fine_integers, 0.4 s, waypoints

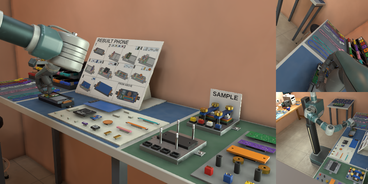R 504 178 33, 7 7 -100, -5 100 7, 3, tips 18 34 107, 18 58 108, 6 45 64, -10 42 57, -21 41 52. Base. Camera -48 -876 332, 72 65 -25, 68 -74 1
50373,17815,3253,-753,30687,1041,285,1786,3367,10662,1825,5833,10799,644,4470,6408,-1030,4192,5749,-2145,4133,5216,0,0,0

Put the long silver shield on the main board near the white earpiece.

50501,17705,2806,-755,30684,1049,28,1808,3854,10450,1923,5501,10560,643,4473,6401,-1057,4219,5715,-2112,4045,5291,4,-3,2
